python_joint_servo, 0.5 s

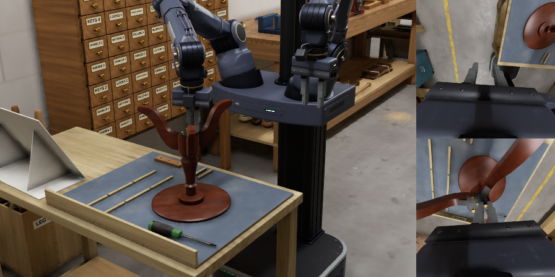R joints -9 63 31 70 -49 71 -151, 541 23 265, 0 0 -100, -39 92 0, 8. L joints -3 17 -20 95 -15 65 -10, 439 356 378, 0 0 -100, 0 -100 0, 34. Torso joints 578. Base. Camera 1725 1027 848, -72 -58 -37, -62 79 -3
right.servo_j([-0.158, 1.094, 0.548, 1.226, -0.850, 1.245, -2.630])
right.gripper.move(0.008)
left.servo_j([-0.058, 0.291, -0.350, 1.649, -0.262, 1.130, -0.177])
left.gripper.move(0.034)
torso.move(0.578)
base.move(0.000, 0.000, 0.000)

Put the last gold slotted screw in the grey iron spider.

right.servo_j([-0.220, 1.063, 0.417, 1.229, -0.736, 1.190, -1.961])
right.gripper.move(0.000)
